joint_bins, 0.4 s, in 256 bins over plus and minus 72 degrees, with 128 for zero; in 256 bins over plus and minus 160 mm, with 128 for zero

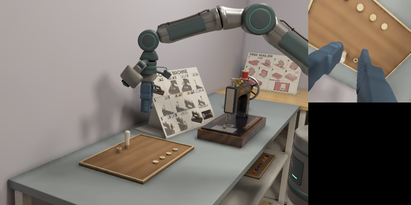R joints -4 50 60 0 70 10, 734 47 185, 0 0 -100, 10 99 0, 30. Torso joints 167. Base. Camera 593 1364 521, 8 -97 -23, -99 -10 5

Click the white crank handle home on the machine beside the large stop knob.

131 150 97 128 138 125 85 128 128 128 128
